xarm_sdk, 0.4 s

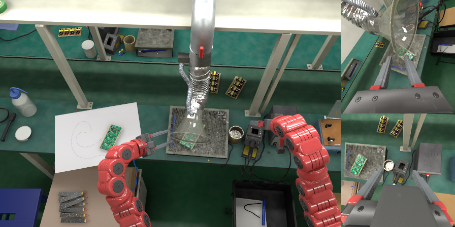R 730 -72 242, 49 12 -87, 3 -99 -12, 80. L 671 300 198, 56 -65 -51, -83 -41 -39, 34. Camera 161 217 1320, 48 6 -87, 8 -100 -3
right.set_servo_cartesian([730.2, -72.0, 242.1, -171.9, -29.0, -2.1])
right.set_gripper_position(850)
left.set_servo_cartesian([671.0, 300.0, 197.5, -142.9, -49.8, -93.6])
left.set_gripper_position(358)

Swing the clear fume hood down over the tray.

right.set_servo_cartesian([730.2, -72.1, 242.1, -171.9, -29.0, -2.1])
left.set_servo_cartesian([639.0, 287.9, 297.4, -141.0, -39.5, -107.3])
